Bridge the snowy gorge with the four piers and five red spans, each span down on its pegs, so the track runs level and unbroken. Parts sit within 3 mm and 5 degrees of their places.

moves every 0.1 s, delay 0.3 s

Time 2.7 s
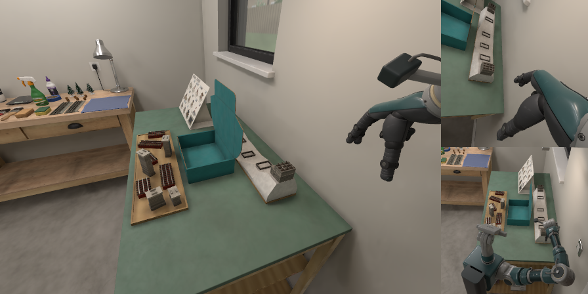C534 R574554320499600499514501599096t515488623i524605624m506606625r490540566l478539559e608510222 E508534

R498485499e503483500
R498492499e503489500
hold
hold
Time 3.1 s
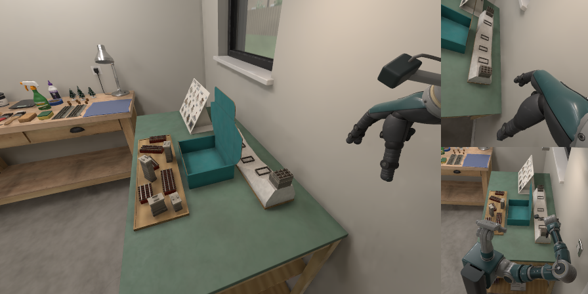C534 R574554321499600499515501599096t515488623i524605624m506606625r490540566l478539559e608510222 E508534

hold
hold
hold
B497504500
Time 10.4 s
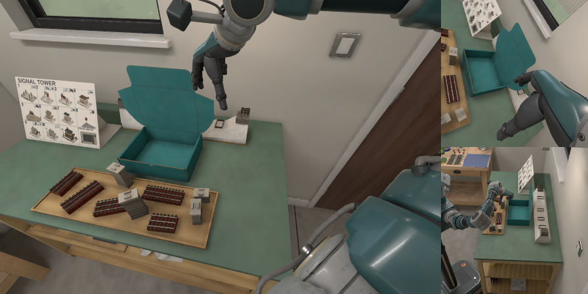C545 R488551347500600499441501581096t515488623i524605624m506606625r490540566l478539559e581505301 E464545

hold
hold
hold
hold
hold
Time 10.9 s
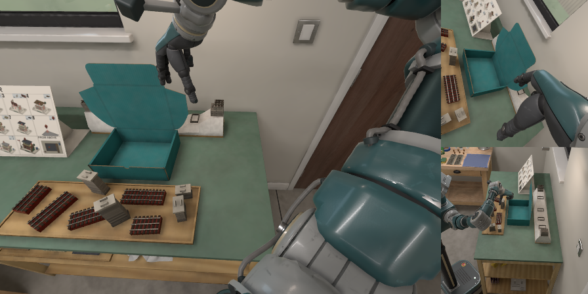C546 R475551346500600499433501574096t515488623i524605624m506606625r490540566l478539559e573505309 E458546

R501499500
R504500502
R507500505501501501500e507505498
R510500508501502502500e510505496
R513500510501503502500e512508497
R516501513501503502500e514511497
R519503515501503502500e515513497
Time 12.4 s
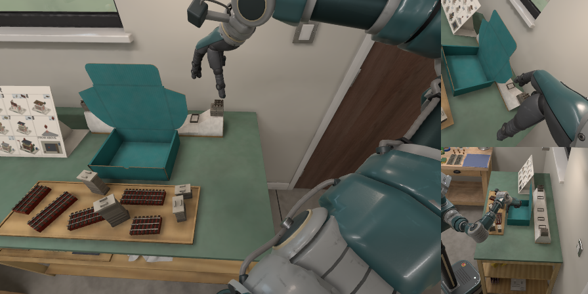C546 R493556361491600501441494580096t515488623i524605624m506606625r490540566l478539559e587518306 E458546

R509528511499498503500e509530504
R505530509499497502500e506531506
R499531508500496502500e503532508
R493532506501494502500e499530510
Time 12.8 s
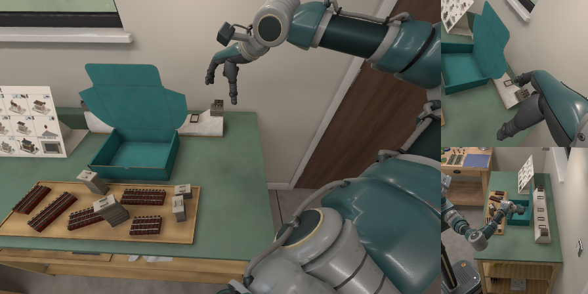C546 R501566369485599500441491580096t515488623i524605624m506606625r490540566l478539559e593530306 E458546

R487533503501493501500e497528511
R482532500501492501500e493526514
R478531498501491500500e490522515
R474529497502489499500e487519515
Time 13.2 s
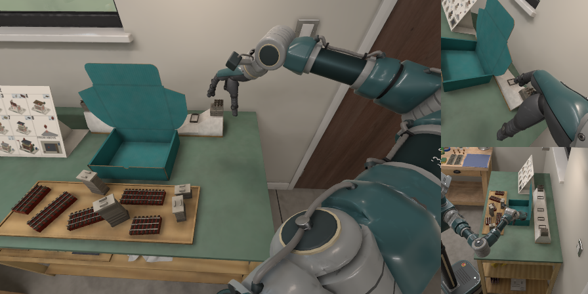C546 R501580372481598498436489576096t515488623i524605624m506606625r490540566l478539559e594543309 E458546

R472527494504488499500e485517516
R470524493505488498500e484515517
R470522492505488497500
R469519492506487497500e481513517
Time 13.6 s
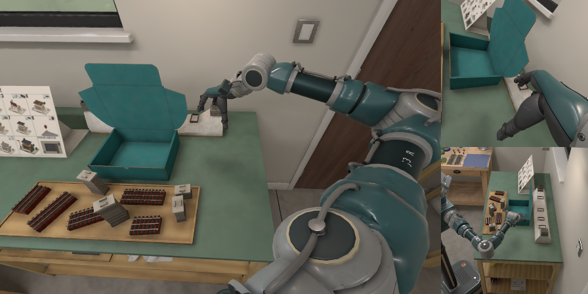C546 R491594372482598498426488566096t515488623i524605624m506606625r490540566l478539559e590553316 E458546

R471517491507487496500
R473512492508487496500e481502515
R476512492508488495500
R478508494509489495500e483491513
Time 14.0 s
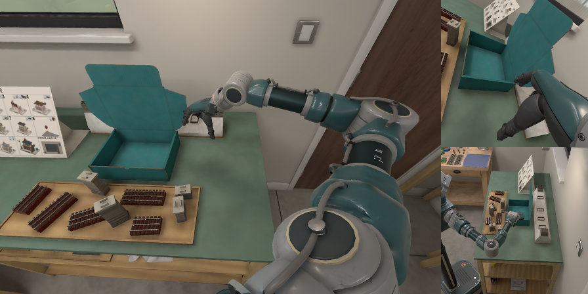C546 R479605370486599502414487549096t515488623i524605624m506606625r490540566l478539559e582561323 E458546

R482510493508489494500
R485505496509490495500
R488506497508491495500
R490504498508491495500
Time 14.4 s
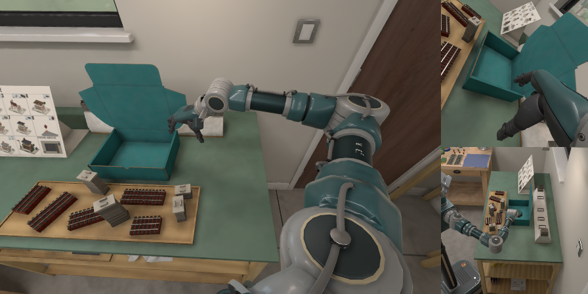C546 R468609367492599511406489531096t515488623i524605624m506606625r490540566l478539559e573560329 E458546

R491503499507492495500
R493502500507494496500
R495501500506495496500
R498500500505496496500
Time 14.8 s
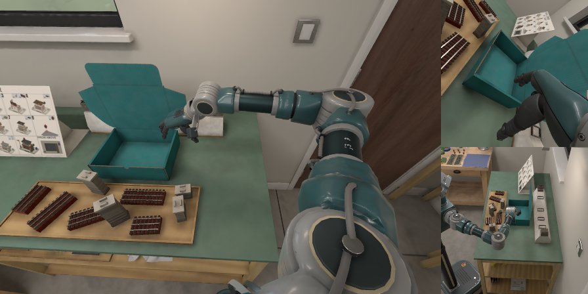C546 R463612367497597523401493515096t515488623i524605624m506606625r490540566l478539559e567560333 E458546

R498499500504497497500
R499500500503498498500
hold
hold
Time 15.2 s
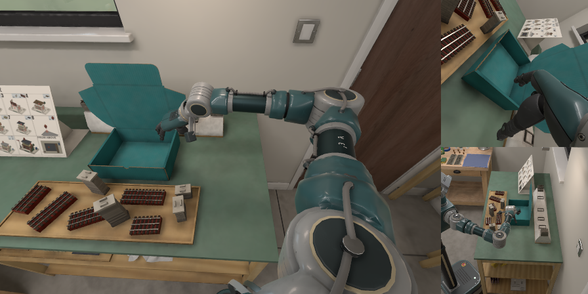C546 R461612368501595531400498507096t515488623i524605624m506606625r490540566l478539559e564560334 E458546

R500499498500499500500
hold
hold
hold
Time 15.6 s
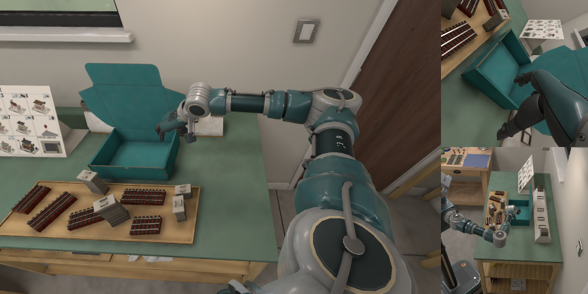C546 R460612369502594534400500505096t515488623i524605624m506606625r490540566l478539559e563560335 E458546

hold
hold
R500498498
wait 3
R498501502t500504501i500493501m500496500
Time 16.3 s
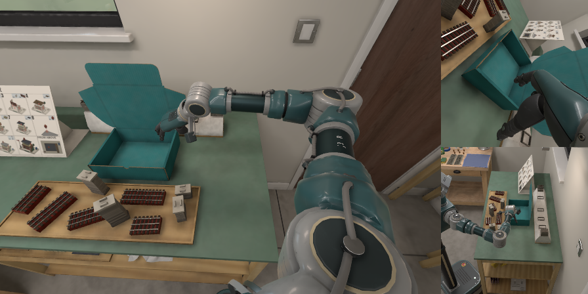C546 R460612369501594534400500504096t515488623i524605624m506606625r490540566l478539559e564560335 E458546

R495502506t500510501i500487501m500490500
R492503510t500511501i500486500m500488500
R491504513t500513500i500489500m500488500
R489507516t500510500i500495500m500489500
R488509518t500505500i500497500m500495500
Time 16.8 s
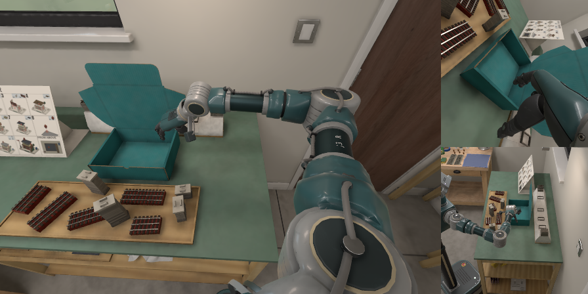C546 R459613370501594534400500504092t515493624i524597626m506601625r490540566l478539559e562561335 E458546

R488511517t500504500i500498500m500499500
R490513515501501501500t500511500i500494500m500496500r500500498l501501499
R493514511t500503500i500498500m500498500r500501500l501500500
R496514506t500498500i500502500r500500501
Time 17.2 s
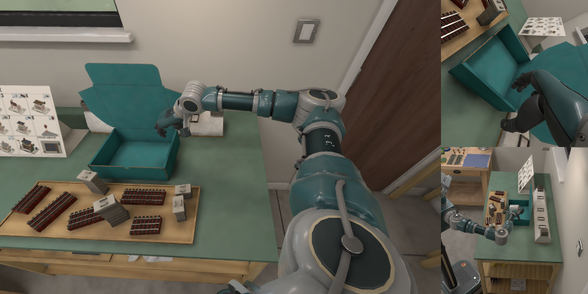C546 R455616378502594534400500504067t515506624i524587625m506588625r490540566l478539559e556562337 E458546

R497511502r500500501l500500501
R499509500i500502500
hold
hold
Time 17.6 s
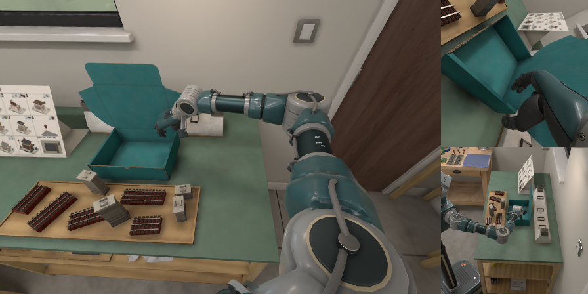C546 R452622383501594534400500505060t515510624i524584625m506586625r490540566l479539559e551565338 E458546

hold
hold
hold
R499499498
hold
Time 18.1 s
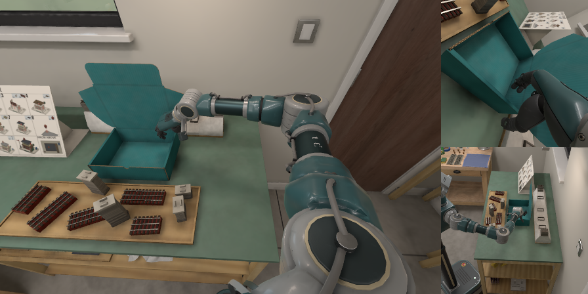C546 R451625384501594534400499505063t515508624i524586625m506586625r490540566l479539560e551566339 E458546

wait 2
R499500498t500505500i500495500m500495500
R498502499
R497504499t500505500i500495500m500495500
R496505499t500504500i500495500m500495500
R497505498t500504500i500495500m500495500
R498505498t500504500i500495500m500495500
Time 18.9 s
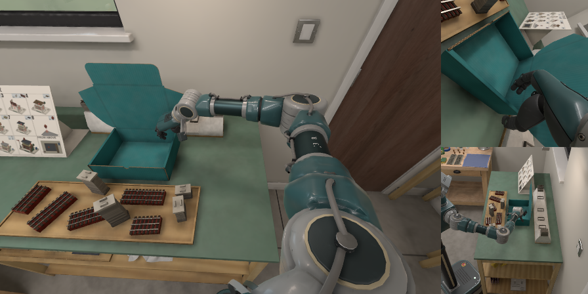C546 R451625384501594534400499505055t515512624i524582625m506581625r490540566l479539560e550566339 E458546

R498504499t500504500i500495500m500495500
R498504499t500504500i500495500m500495500
R498505499t500504500i500495500m500495500
R499505499t500504500i500495500m500495500
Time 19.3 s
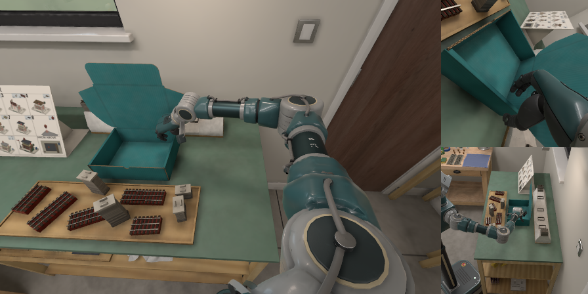C546 R449628384501594534400499505044t515517624i524576625m506575625r490540566l479539560e549567339 E458546

R499504498500499500500t500504500i500495500m500495500
R498504498t500505500i500495500m500495500
R498505498t500505500i500495500m500495500
R499505498t500505500i500495500m500495500e497499501
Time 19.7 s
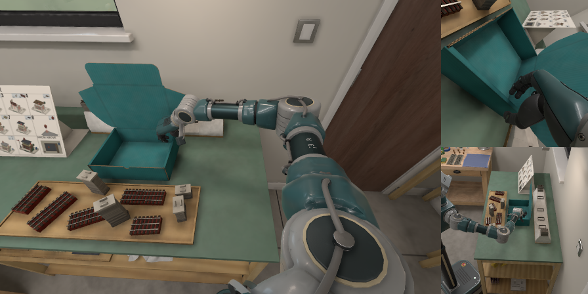C546 R449630384501594534400500505033t515521624i524569625m506569625r490540566l479539560e548568339 E458546

R500505499t500505500i500495500m500495500
R499504499t499505500i500495500m500495500
R499505498t499505500i500495500m500495500
R500505499t500500499i500494500m500495500
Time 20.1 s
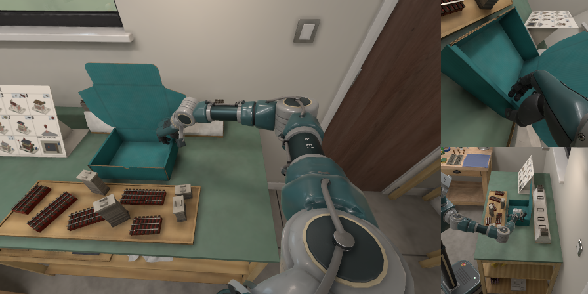C546 R448632384501594534400500504021t516527625i524563626m506562625r490540566l479539560e547569339 E458546

R500505499t500499500i500494500m500495500
R500505498i500494500m500495500
Rt500502500i500498499m500499499
Rt501508498i499497498m500498498r500500498l500500499
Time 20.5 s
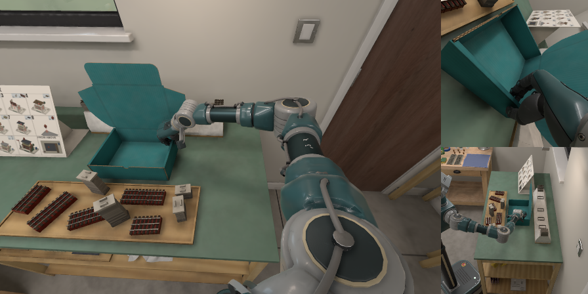C546 R448635384501594534400500504011t515530624i524556626m506556626r490540566l479539560e546569339 E458546

Rt501512497i499496498m500497498r500500497l500500497
Rt501512497i499495498m500495498r500500497l501500497
Ri499494498r500500497
R502499499m500494498r500500497l501501497
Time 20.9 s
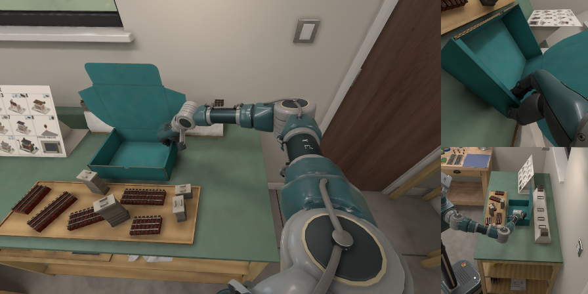C546 R448636384501594534400500504007t515531624i524553625m506553625r490540565l479539559e546570339 E458546

R504499499i498494498r500500497
R506498498r500500497l500500498
R506498498m499495497r500500497l500500498
R506499499
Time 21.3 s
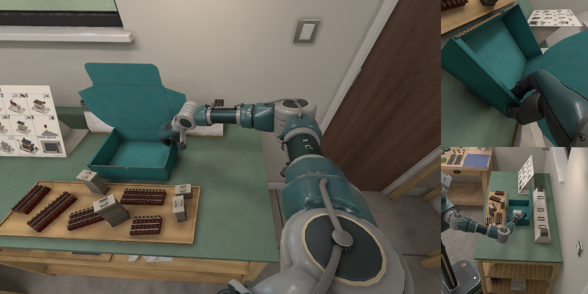C546 R449636384501594534400500504005t515532624i524553625m507553625r490540561l479540555e547570339 E458546

R506499499
R506498499t501511497r499501498l500501498
R505498498
R505499498
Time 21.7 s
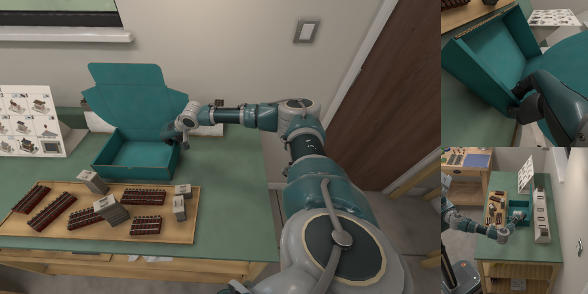C546 R451636384501594534400500504005t515532624i523552625m506553625r491540558l479540553e549569339 E458546

R505499498i499495498r500502499l500501499
R506498498
R506498499
hold
